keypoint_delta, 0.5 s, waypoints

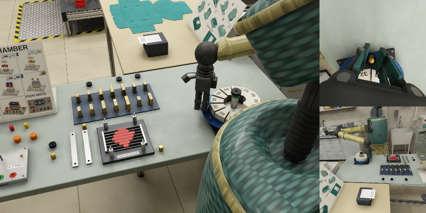R 157 832 1008, -1 100 0, 26 0 97, 26. Base. Camera 899, -1 64 77, 100 1 0

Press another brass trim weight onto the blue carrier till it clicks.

R500505500505500518496500483 B500500500
